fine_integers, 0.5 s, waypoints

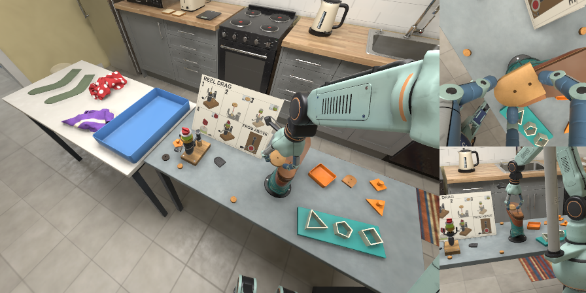R 432 121 1005, 14 5 -99, 37 -93 1, 61, tips 0 -33 147, 41 24 147, -29 17 146. Base. Camera 45 229 1517, 59 15 -79, 25 -97 0
43228,12136,100454,-30577,-5891,-2273,6074,0,-3336,14664,4146,2396,14684,-2950,1663,14634,0,0,0

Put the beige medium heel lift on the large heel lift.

43352,7127,98579,-31178,-3919,3,4539,0,-3163,14625,3928,2270,14677,-2695,1579,14619,-1,-1,-1
